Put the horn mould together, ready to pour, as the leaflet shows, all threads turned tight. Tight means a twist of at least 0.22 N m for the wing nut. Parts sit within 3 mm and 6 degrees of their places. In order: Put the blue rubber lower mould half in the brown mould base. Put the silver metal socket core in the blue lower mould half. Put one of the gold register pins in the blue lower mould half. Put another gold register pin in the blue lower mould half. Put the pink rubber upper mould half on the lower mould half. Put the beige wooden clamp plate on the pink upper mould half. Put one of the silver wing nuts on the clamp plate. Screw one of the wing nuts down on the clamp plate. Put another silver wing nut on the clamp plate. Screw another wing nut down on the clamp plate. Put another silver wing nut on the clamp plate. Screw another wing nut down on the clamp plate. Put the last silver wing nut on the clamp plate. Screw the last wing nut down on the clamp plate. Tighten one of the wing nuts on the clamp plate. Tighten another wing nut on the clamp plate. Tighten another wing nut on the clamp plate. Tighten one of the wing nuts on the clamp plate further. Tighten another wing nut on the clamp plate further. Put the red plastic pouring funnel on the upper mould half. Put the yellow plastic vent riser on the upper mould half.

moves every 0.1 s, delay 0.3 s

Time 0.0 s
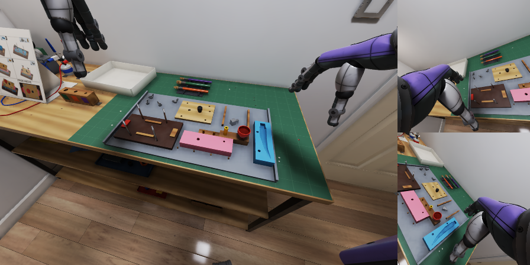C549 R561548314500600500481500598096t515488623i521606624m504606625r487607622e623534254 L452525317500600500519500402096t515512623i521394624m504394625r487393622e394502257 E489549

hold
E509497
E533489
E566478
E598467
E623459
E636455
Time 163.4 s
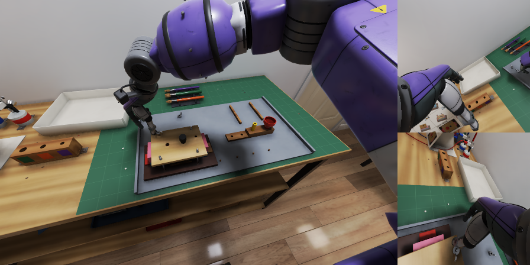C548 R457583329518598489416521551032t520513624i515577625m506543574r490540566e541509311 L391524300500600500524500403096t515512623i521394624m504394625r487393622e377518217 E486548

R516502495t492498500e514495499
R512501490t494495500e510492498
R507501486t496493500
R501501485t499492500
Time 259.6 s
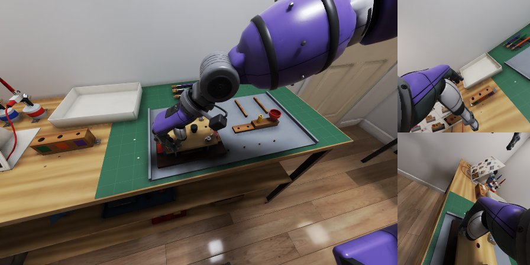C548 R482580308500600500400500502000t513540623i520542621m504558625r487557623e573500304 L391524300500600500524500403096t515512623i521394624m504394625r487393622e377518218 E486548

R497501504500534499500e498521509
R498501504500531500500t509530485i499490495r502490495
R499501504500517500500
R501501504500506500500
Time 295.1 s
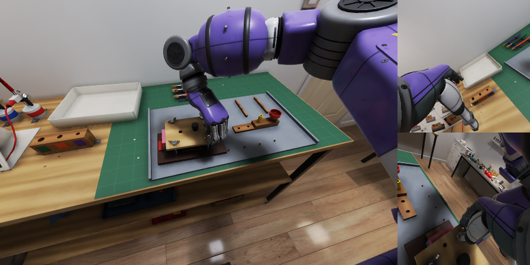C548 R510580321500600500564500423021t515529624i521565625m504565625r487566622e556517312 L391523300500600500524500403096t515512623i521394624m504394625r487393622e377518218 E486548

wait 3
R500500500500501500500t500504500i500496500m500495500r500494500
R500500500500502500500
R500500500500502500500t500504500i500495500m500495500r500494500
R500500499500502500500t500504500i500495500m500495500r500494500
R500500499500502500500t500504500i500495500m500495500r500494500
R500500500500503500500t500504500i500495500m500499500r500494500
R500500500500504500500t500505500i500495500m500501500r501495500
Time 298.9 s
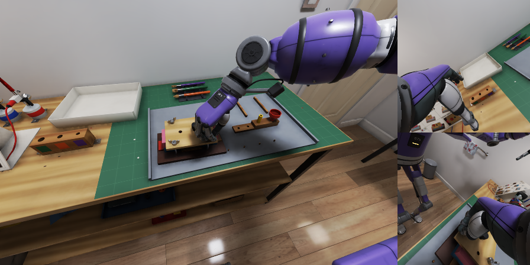C548 R509580316500600499411500455000t510541623i520542621m504557625r488553623e591515299 L391523300500600500524500403096t515512623i521394624m504394625r487393622e377518218 E486548

hold
hold
R497501502501515500500
R496501502501529499500
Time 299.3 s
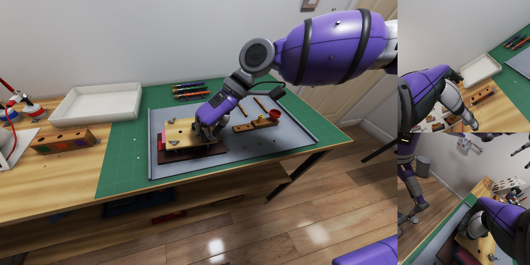C548 R509580316500600499409499459000t510541623i520542621m504557626r487554623e593514298 L391523300500600500524500403096t515512623i521394624m504394625r487393622e377518218 E486548

R496501502501534499500t510531484e513499489
R495501503501532500500e513506491
R497501504501520501500
R498501505501508500500t513534483m500489495r501488495
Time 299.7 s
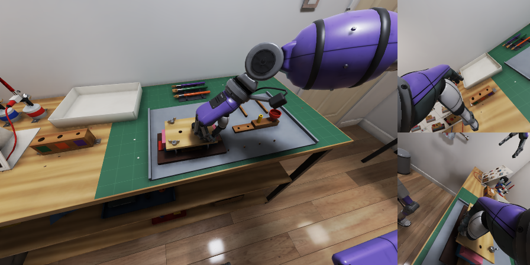C548 R508580315500600499401500485000t509540623i520541621m504558626r487556623e596513295 L391523300500600500524500403096t515512623i521394624m504394625r487393622e377518218 E486548

hold
R499501505
Rt512527489i500498499m500492497r501491496
Rt504510498i500499500m500497499r501497499
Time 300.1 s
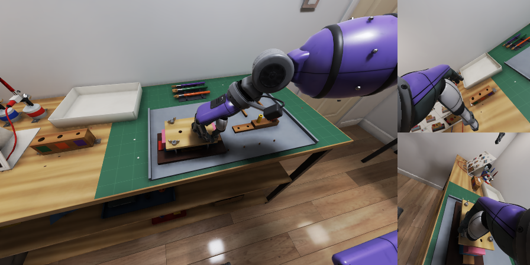C548 R507580315499600499400500508000t507538624i520538619m505557626r487559624e599514293 L391523300500600500524500403096t515512623i521394624m504394625r487393622e377518218 E486548

Rt500499500i500501500m500501500r500501500
Rt500499500i500501500m500502500r500501500
Rt500499499i500502500m500503500r500502500
Rt500499499i500503500m500504500r500502500
Rt502496500i501511502m500506500r500506499
Rt506492501i501523505m500507500r500507498
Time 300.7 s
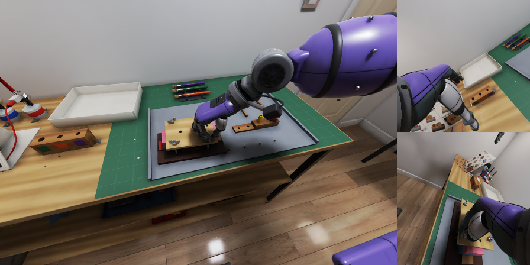C548 R507579315499600499400500509000t507535624i520539619m505558626r487561624e599514293 L391523300500600500524500403096t515512623i521394624m504394625r487393622e377518218 E486548

Rt507494501i502529507m499504500r500504498
Rt505497500i502532507r500500499
Rt503500500i500511503m499499500
Ri500498501
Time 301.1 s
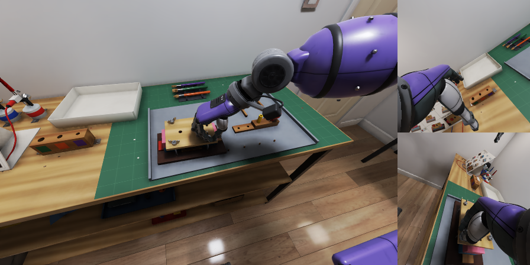C548 R507580316500600499400500510007t509531624i520543618m505564626r487566623e599514293 L391523300500600500524500403096t515512623i521394624m504394625r487393622e377518218 E486548

R500500500500500500500
R500500500r500499500
R500499500
R500495500
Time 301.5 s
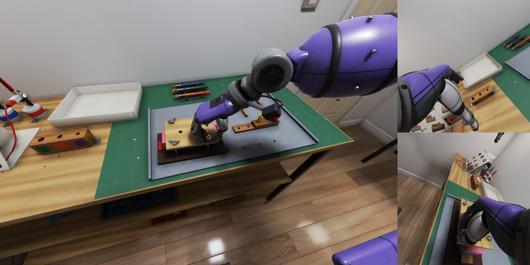C548 R507580316500600500400500510023t514529624i521568626m504565626r487566622e599514293 L391523300500600500524500403096t515512623i521394624m504394625r487393622e377518218 E486548

R500491500
R500488500
R500486500
R497483502500502500500
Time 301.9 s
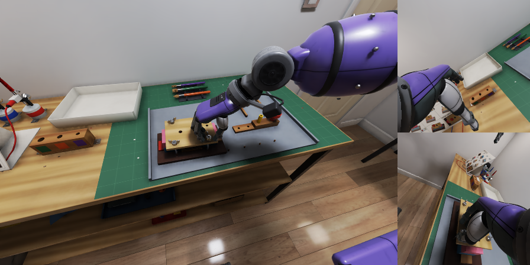C548 R507579316500600499400500510021t514529624i521565626m504565626r487565622e599514292 L391523300500600500524500403096t515512623i521394624m504394625r487393622e377518218 E486548

R492481505500506500500
R484487509500511499500
R477495513500515500500e480490513
R475500515500517500500e477493515
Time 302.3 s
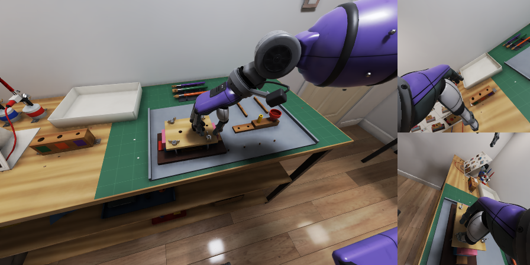C548 R506572316500600499401500512021t514529624i521565626m504565626r487565622e599512292 L391523300500600500524500403096t515512623i521394624m504394625r487393622e377518218 E486548

R474501515500518500500e473490515
R475500515500518500500e472487513
R474500515501518501500
R474500515501518501500
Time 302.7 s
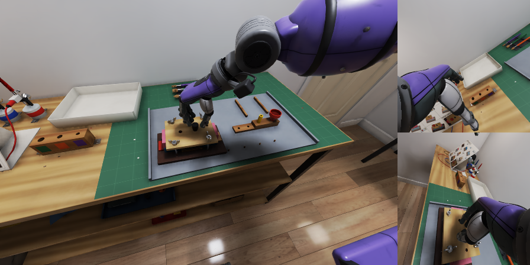C548 R496569322501600499406501534021t514529624i521565626m504565626r487565622e591507297 L391523300500600500524500403096t515512623i521394624m504394625r487393622e377518218 E486548

R474500514500518500500
R475500514500518500500
R475502514500517500500
R482509511500513500500
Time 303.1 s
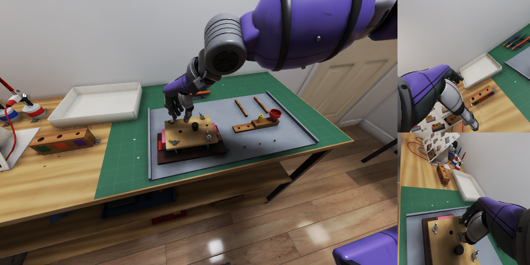C548 R486569328500600500417500555021t514529624i521565626m504565626r487565622e579502302 L391523300500600500524500403096t515512623i521394624m504394625r487393622e377518218 E486548

R489515507501508500500e482503506
R495512503e490502503
R498503501500501501500
R500500500
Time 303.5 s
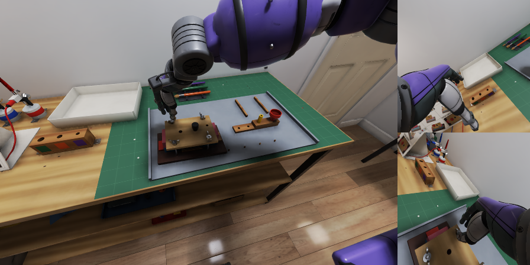C548 R476572334501600499433501575021t514529624i521565626m504565626r487565622e565501306 L391523300500600500524500403096t515512623i521394624m504394625r487393622e377518218 E486548

hold
R500501500
R500506500
R500512500
R500514499
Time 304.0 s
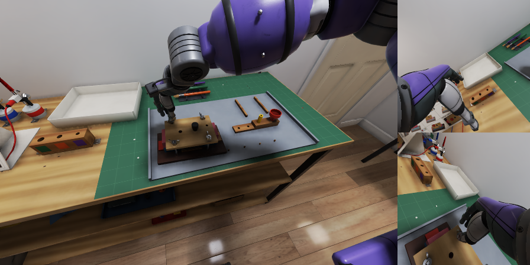C548 R475574334500600499435500576021t514529624i521565626m504565626r487565622e563502307 L391523300500600500524500403096t515512623i521394624m504394625r487393622e377518218 E486548

R500513499
R500508500
hold
hold
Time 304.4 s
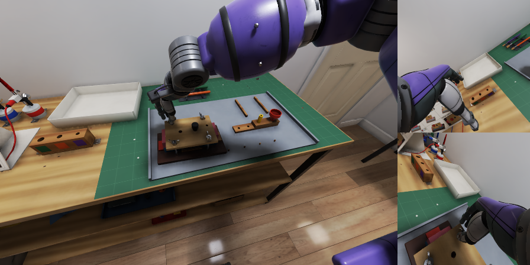C548 R475577334500600499435500576021t514529624i521565626m504565626r487565622e562504308 L391523300500600500524500403096t515512623i521394624m504394625r487393622e377518218 E486548

hold
R500500500500501500500t501505500i500494500m500494500r500494500
R500500500500502500500
R500500500500502500500i500493499m500494499r500494500
R500500500500502500500t500504500i500493499m500499499r500494499
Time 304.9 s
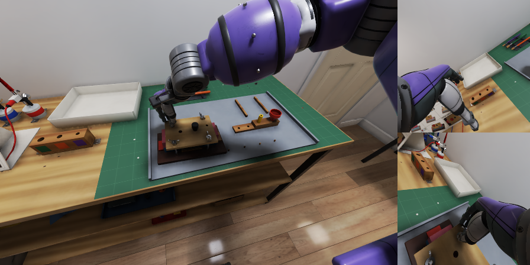C548 R475580334500600499435500576021t514529624i521565626m504565626r487565622e562506309 L391523300500600500524500403096t515512623i521394624m504394625r487393622e377518218 E486548

R500500500500503500500t500504500i500494500r500494500
R500500500500503500500t500504500r500494500
R500500500500504500500t500505500i499495500r501499500
R500500500500507499500t500505500r501500499
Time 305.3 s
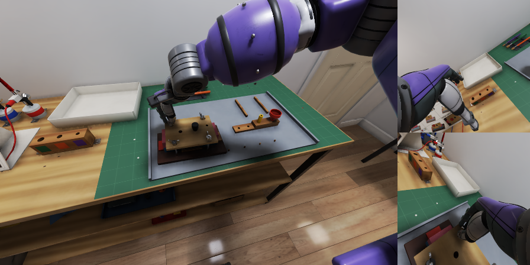C548 R475580335500600499437500578010t515534624i521557625m503561626r487558622e562506309 L391523300500600500524500403096t515512623i521394624m504394625r487393622e377518218 E486548

R500500501500517499500t500505500i500498500e486496501
R499500502500527500500t501511496i499492497m501496499r500496498
R499501503500532500500t503523489i499486493m501492497r501494497e473495501
R499501504500532500500t505534482i498482491m501490496r501491496
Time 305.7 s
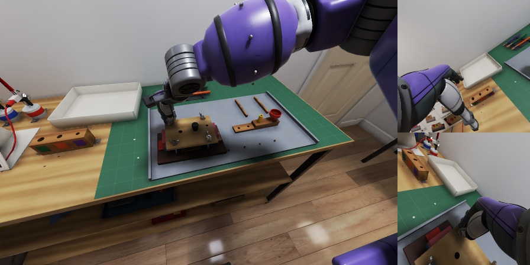C548 R475580335500600499443501582004t515538625i521553626m503561625r487556622e560506309 L391523300500600500524500403096t515512623i521394624m504394625r487393622e377518218 E486548

R500500502501520500500i499485492m500492496r501490496
R500500501501507500500t507535482i498488494m500493497r501490496
hold
Rt508535482
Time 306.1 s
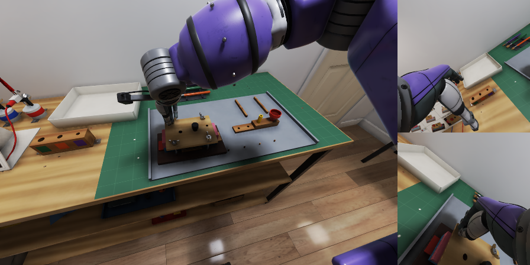C548 R474580336500600499477501597001t514537625i521548624m504559625r487560623e549504310 L391524300500600500524500403096t515512623i521394624m504394625r487393622e377518218 E486548

R501501501499503500500i497493497m500492497
R501501503499513500500t509534483i499503502m501490496r501488495
R500501505500522500500
R499501504500517500500t508526486i498492495m501489496r500496499
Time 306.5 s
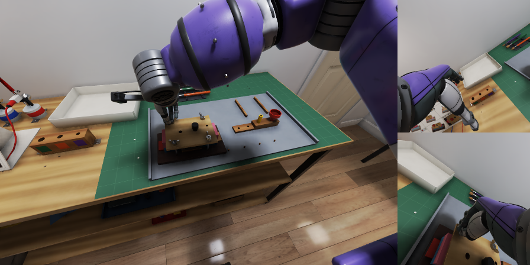C548 R474580336500600500488500599000t513539624i521539620m504560625r487561623e548504310 L391524300500600500524500403096t515512623i521394624m504394625r487393622e377518218 E486548

R501501503500507500500
hold
Rt508528485i499492495m501490496
Rt506522490i500494497m500493497r501497499
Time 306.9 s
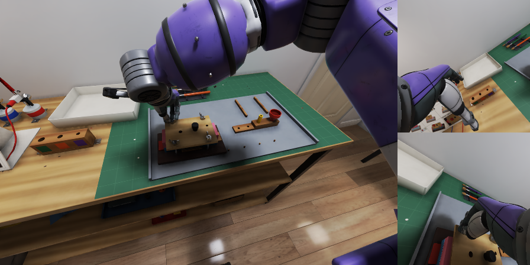C548 R474580337500600500510500600000t512544623i520541622m504560625r487555621e543505310 L391524300500600500524500403096t515512623i521394624m504394625r487393622e377518218 E486548

Rt502508497i500498499m500498499r500499500
Rt500499500i500501500m500501500r500501500
Rt502498501i500501500r500502500
R500502501499500500500t502497500i500502500m500503500r500502500
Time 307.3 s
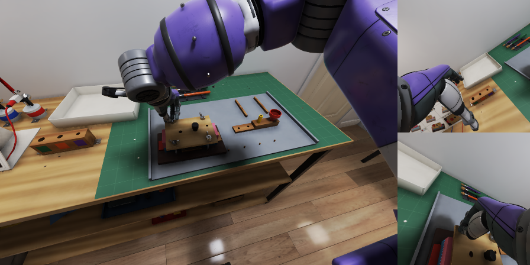C548 R474580337500600500511500599000t510544622i520541621m504560625r487555621e542505310 L391524300500600500524500403096t515512623i521394624m504394625r487393622e377518218 E486548

Rt502497500i500504500m500503500r500503500
Rt503493501i500510502m500507501r500506500
Rt505489502i501518504m500508501r500507500
Rt506489502i501520505m500505500r500506500
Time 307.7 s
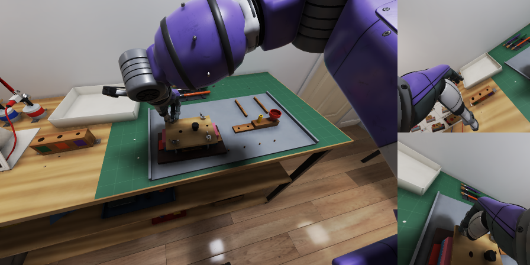C548 R474580337500600500512500599000t508542622i520541621m504561625r487557622e542505310 L391524300500600500524500403096t515512623i521394624m504394625r487393622e377518218 E486548

Ri501525507m500501500
Ri502527507m500497500
Rt501499500i502528506m500496500
R502502503t501499501i502527505
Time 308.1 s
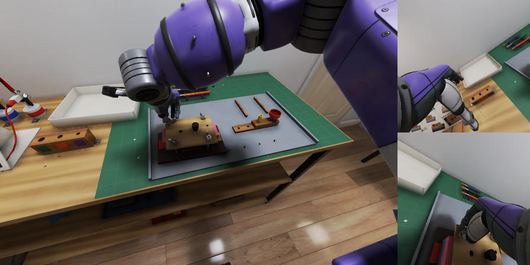C548 R474580337500600499511501599007t511534623i520545619m504568625r487563622e542505310 L391523300500600500524500403096t515512623i521394624m504394625r487393622e377518218 E486548

Ri500507501
R500498499i499492499
R499494499i499488499e499494498
R500491500i499491499e500492497
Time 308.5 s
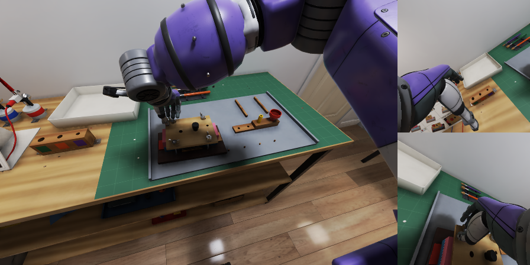C548 R474580337500600500512500599024t514530624i522572626m504565625r487565622e542505310 L391524300500600500524500403096t515512623i521394624m504394625r487393622e377518218 E486548

R500488500
R500487500500499500500i500498500
R500487500500492500500
R501489500500482500500
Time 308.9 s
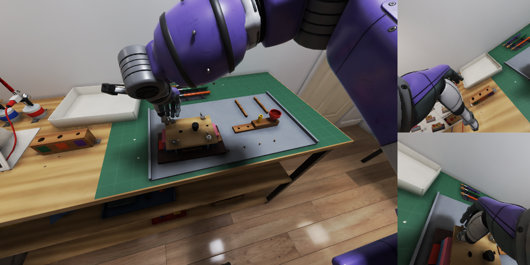C548 R474579337500600500512500599022t515529625i521568626m504565625r487565622e542503309 L391524300500600500524500403096t515512623i521394624m504394625r487393622e377518218 E486548

R503494500500470500500e531497499
R504498500500460500500e539503499
R504500500500456501500e541509499
R503501499499456501500e537511498
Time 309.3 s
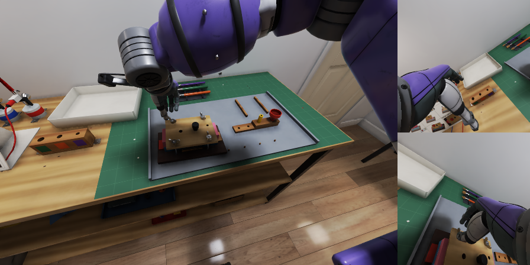C548 R474572337500600500498500600021t515529625i521565626m504565625r487565622e547501308 L391523300500600500524500403096t515512623i521394624m504394625r487393622e377518218 E486548

R503501500499457500500
R503501500500460500500
R503500500500461501500
R503501500500462501500
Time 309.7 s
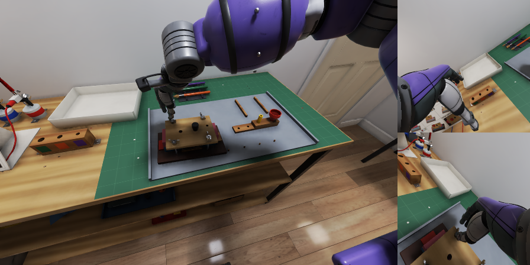C548 R476572337500600499439501579021t515529625i521565626m504565625r487565622e563503308 L391523300500600500524500403096t515512623i521394624m504394625r487393622e377518218 E486548

R503501501500462500500
R503501500500459500500
R503501499500457500500
R503501499500456500500
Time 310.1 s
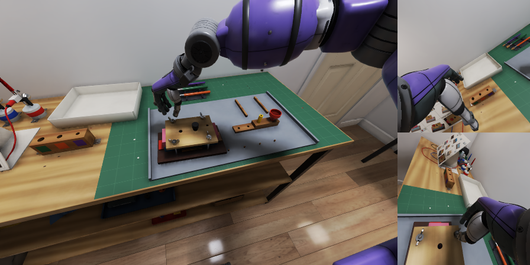C548 R477572336500600500405500532021t515529625i521565626m504565625r487565622e570512308 L391523300500600500524500403096t515512623i521394624m504394625r487393622e377518218 E486548

R503501500500454500500e467516508
R503501500500454500500
R503501499500455500500e457504504
R503501499501454500500
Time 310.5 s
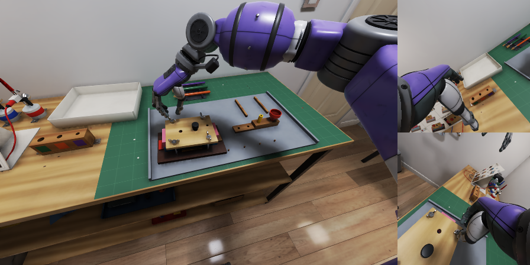C548 R478572336501600500402500478021t515529625i521565626m504565625r487565622e565524312 L391523300500600500524500403096t515512623i521394624m504394625r487393622e377518218 E486548

R503501500501457500500
R502503500501465499500
R501504500501475498500
R501503500501488498500
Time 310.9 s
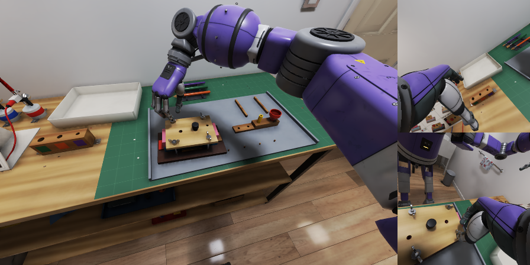C548 R480573336499600499439499421021t515529625i521565626m504565625r487565622e546527314 L391523300500600500524500403096t515512623i521394624m504394625r487393622e377518218 E486548

R501501500501496499500
hold
hold
R499504500500509500500e509499502
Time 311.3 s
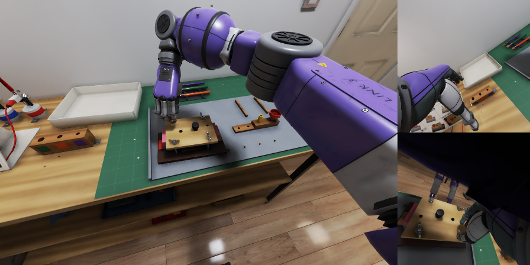C548 R481574336500600499481499402021t515529625i521565626m504565625r487565622e534528312 L391523300500600500524500403096t515512623i521394624m504394625r487393622e377518218 E486548

R500509501500516500500
R501513501500512500500
R500515500500505500500
R499510500
